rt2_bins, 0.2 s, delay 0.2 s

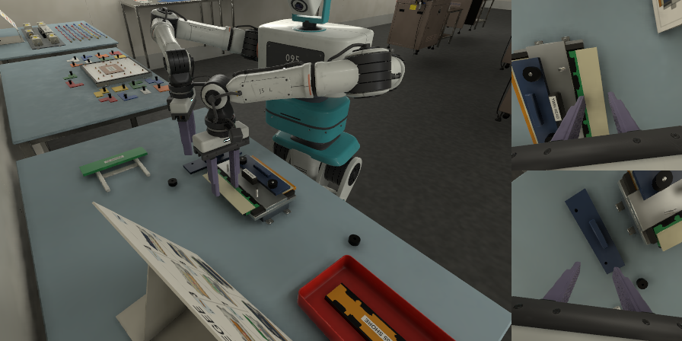R 428 -179 915, 0 0 -100, 77 64 0, 66. L 500 48 908, 0 0 -100, 97 -22 0, 47. Base. Camera 914 506 1404, -62 -52 -59, -65 76 0

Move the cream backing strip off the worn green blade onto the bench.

0 147 108 127 127 128 51 123 128 128 126 128 128 128 161 128 128 128
